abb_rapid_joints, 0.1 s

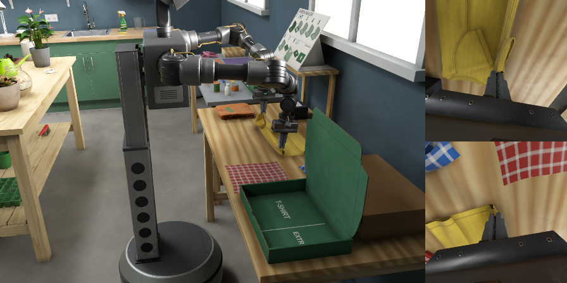R joints 89 13 -117 77 -66 10 65, 548 -153 874, -11 0 -99, -99 -1 11, 3. L joints 96 17 -117 91 -65 6 -107, 545 159 931, 0 0 -100, -100 0 0, 3. Torso joints 798. Base. Camera -3 -1778 1658, 13 90 -41, 99 -15 -2
T_ROB_R: MoveAbsJ [88.7,13.1,-117.1,77.0,-65.5,10.5,64.5], vmax, fine, tool0;
T_ROB_R: g_MoveTo 3.3;
T_ROB_L: MoveAbsJ [96.4,17.3,-116.7,90.8,-65.3,6.0,-106.5], vmax, fine, tool0;
T_ROB_L: g_MoveTo 3.4;
Set_torso [798.4];
Set_base [0.0,0.0,0.0];

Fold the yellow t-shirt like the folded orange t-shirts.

T_ROB_R: MoveAbsJ [88.4,11.4,-117.9,72.1,-66.1,13.8,61.7], vmax, fine, tool0;
T_ROB_R: g_MoveTo 5.7;
T_ROB_L: MoveAbsJ [95.5,15.3,-117.7,83.8,-64.6,8.1,-110.9], vmax, fine, tool0;
T_ROB_L: g_MoveTo 6.1;
